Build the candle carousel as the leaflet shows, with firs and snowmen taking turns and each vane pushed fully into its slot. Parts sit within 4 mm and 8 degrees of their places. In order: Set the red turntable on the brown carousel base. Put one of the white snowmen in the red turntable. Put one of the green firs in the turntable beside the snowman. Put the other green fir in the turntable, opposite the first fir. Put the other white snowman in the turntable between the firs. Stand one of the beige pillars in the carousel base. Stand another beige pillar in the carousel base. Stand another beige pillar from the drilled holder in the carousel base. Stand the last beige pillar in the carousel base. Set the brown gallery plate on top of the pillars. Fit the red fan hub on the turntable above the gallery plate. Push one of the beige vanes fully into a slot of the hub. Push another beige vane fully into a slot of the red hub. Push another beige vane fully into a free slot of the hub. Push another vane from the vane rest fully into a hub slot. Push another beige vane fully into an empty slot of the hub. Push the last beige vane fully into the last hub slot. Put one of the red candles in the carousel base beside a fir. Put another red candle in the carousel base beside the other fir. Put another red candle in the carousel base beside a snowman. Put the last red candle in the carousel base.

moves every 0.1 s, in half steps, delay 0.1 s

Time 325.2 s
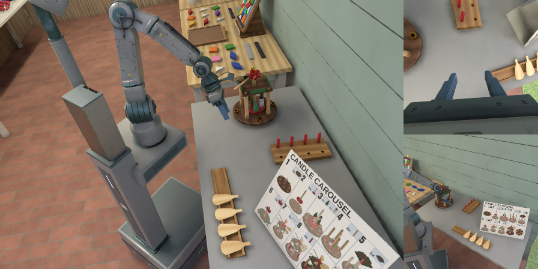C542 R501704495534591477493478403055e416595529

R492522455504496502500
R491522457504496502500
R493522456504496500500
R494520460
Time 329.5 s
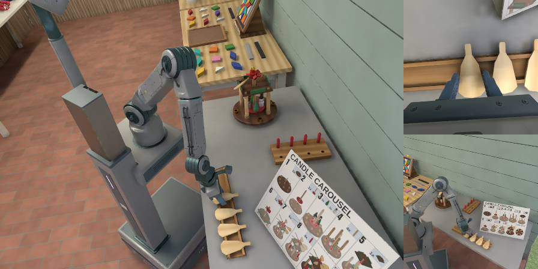C542 R488749426529596502513498401046e465618471

R537442569487470499500
R541450579486466496500
R543456585485464495500
R544458583485464495500
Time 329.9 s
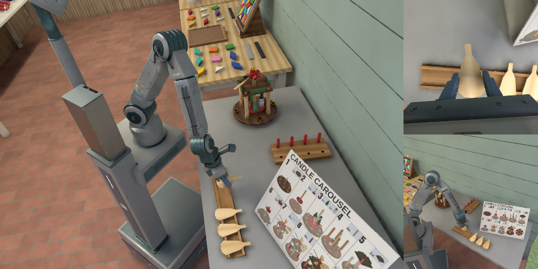C542 R494738439530595500532490406046e458608485

R546460584485464494500
R546462584488462493500e466476548
R543462585488462493500
R545462586487464490500
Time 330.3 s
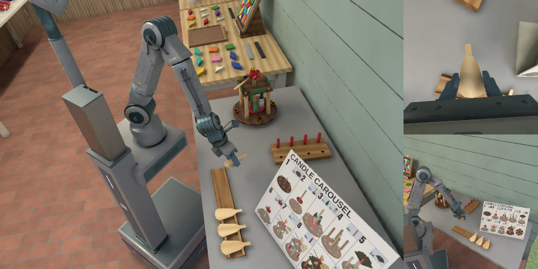C542 R504729456534594498554479419046e450602495

R545460586488464488500
R546462584490464489500
R546462584490462487500
R545462586490462487500
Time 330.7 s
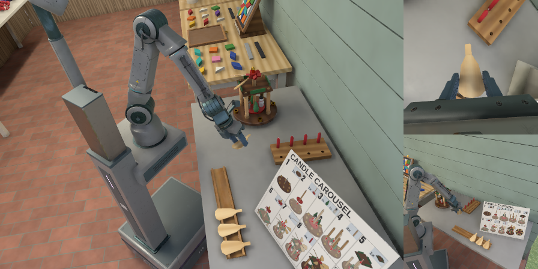C542 R513721474541591500571468438046e443598502

R543460585493464486500
R545460587493464486500
R545462586493464486500
R545462586496462485500
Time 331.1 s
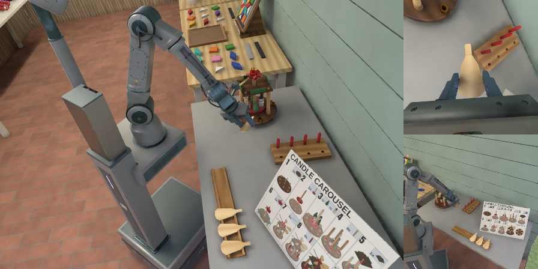C542 R523714491548587506581458460046e438597505

R543462587498462484500
R543462587498464484500
R541464586498464484500
R541466586498462484500
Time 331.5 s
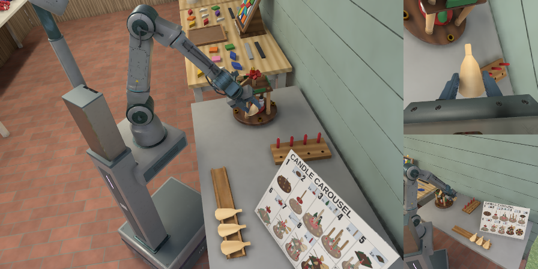C542 R532706509554582517584448484046e437596507

R538468582501464483500
R535470579503466484500
R526476564503472488500
R517484545501478492500
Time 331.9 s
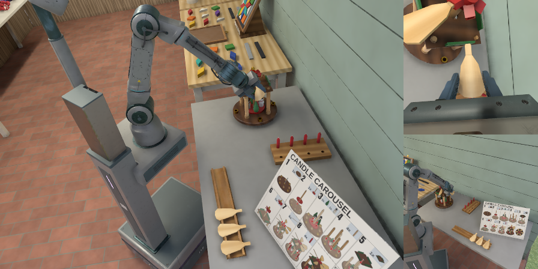C542 R540700526557576532579439505046e440597507

R509490524502488495500
R503496508
hold
hold
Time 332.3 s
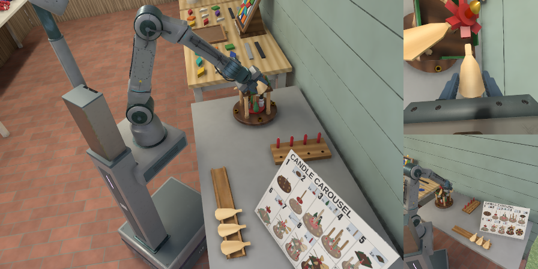C542 R542697533556573538576436512046e442598508

hold
hold
R497500507498502499500
R494500515
R493500521
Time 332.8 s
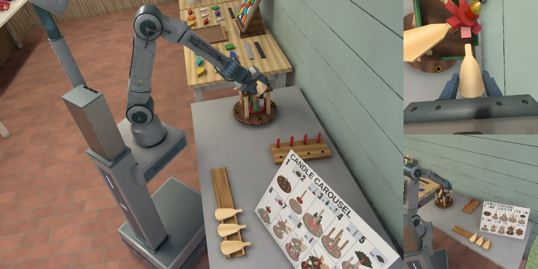C542 R542698533557573537576436512046e441598508

R496500518
hold
hold
hold
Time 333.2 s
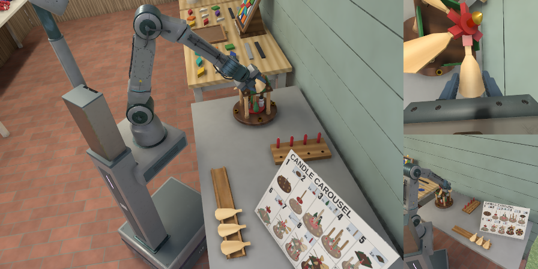C542 R541698536557573537575435512046e441597509

R499500508
R497500516
R497498521
R496498518500502500500
R493498510500508500500
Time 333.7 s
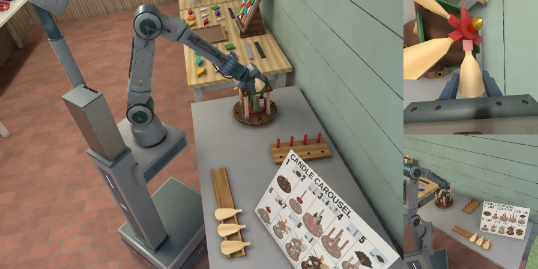C542 R541698539557573537576436512046e440597509

R489500504500516500500
R482500501500526500500
R478500499500532500500
R480502500500528500500e473494525
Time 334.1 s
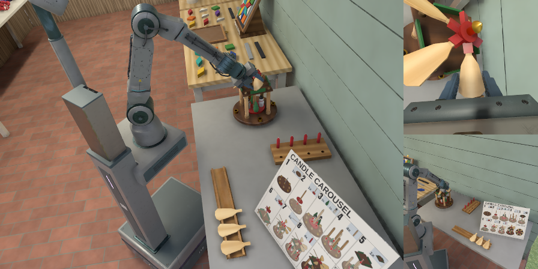C542 R539697540561573531576435503046e437596510

R484502502500520500500e478496540
R488502503500516500500e478498545
R488500501500516500500e480500541
R488500501500518500500e479502543
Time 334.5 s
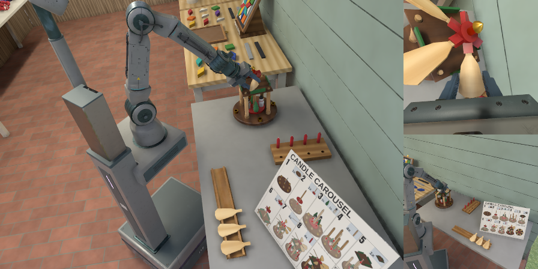C542 R535697540565573520576435490046e432595517

R486500502500522500500e475502546
R485500504500526500500e473504547
R485500504500524500500e475504541
R487500505500520500500
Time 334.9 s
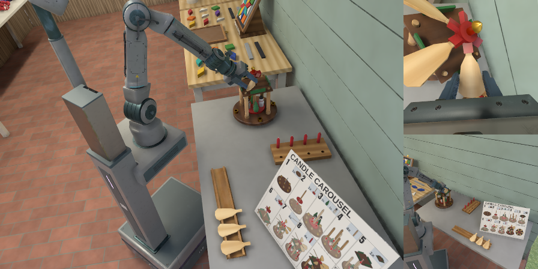C542 R532697541567573510573435479046e427596526

R491500505500512500500
hold
hold
R500500500500500500512
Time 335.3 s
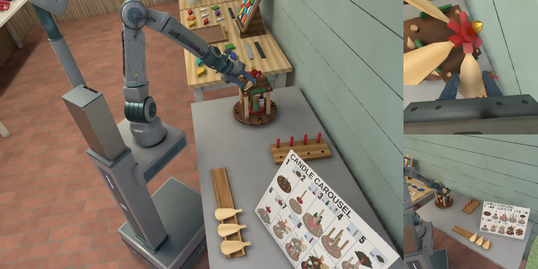C542 R530697541568573503571435472046e424597531

R495504502
R492506503
hold
R500502500
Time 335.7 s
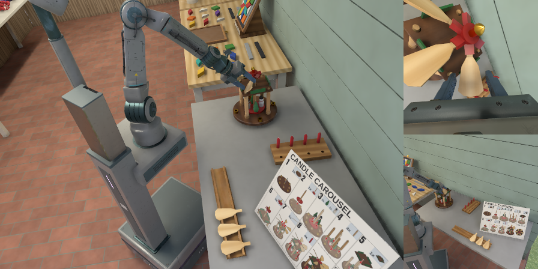C542 R529698542568573503571435472058e423597532

hold
R500500500
hold
hold
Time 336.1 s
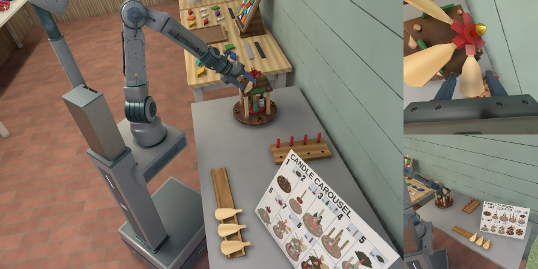C542 R529698542568573503571435472058e423597533

hold
R493492497509500500500
R484480491517500501500
R475470472528504501500e478478416
R472470450534508502500e473478392
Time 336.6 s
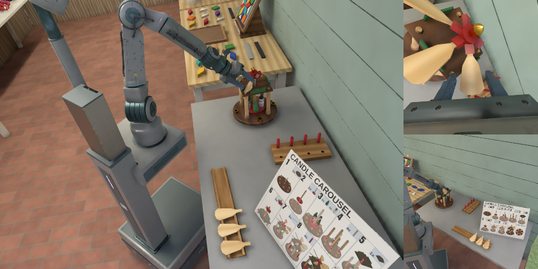C542 R528696541568573508571437468058e422596528

R468486425534514506500e478484381
R472500400528520510500e485492386
R478520387519524513500e491498431
R479534388513524515500
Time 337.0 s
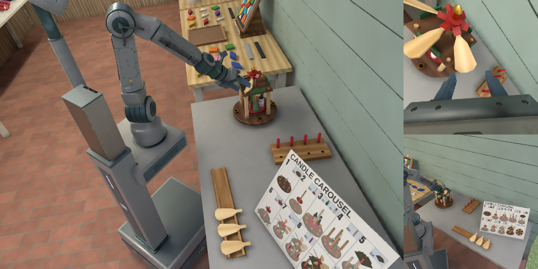C542 R522693526567572518569449448058e417592505

R482546392509526515500
R486550389506526516500e553514617
R487552391506526516500e582526612
R487556390509528515500
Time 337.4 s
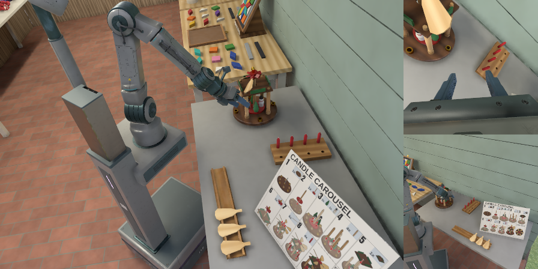C542 R518701504562577512563460433058e422593515

R487558391509528515500
R485558395507526514500
R483558394510526513500
R483558394510528511500
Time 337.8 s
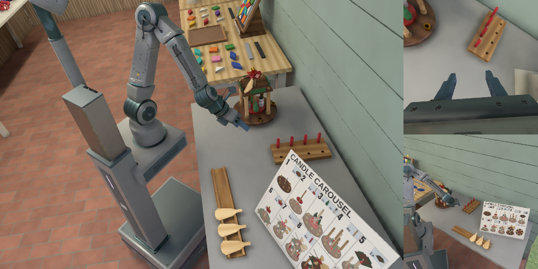C542 R515712481555583506552471420058e444601526

R485560395512528512500
R484560397512528512500
R482558396513528510500
R482558398514528508500
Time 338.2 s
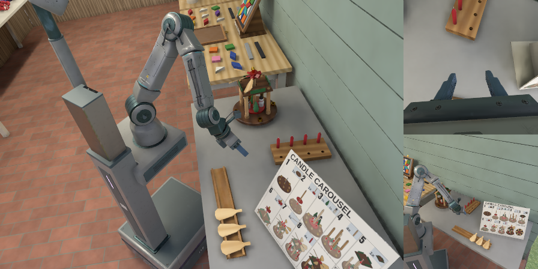C542 R512725460549587503537482409058e466612519

R482556398516528507500
R484554403515528505500e562566418
R486544424512522503500
R489530449510516502500
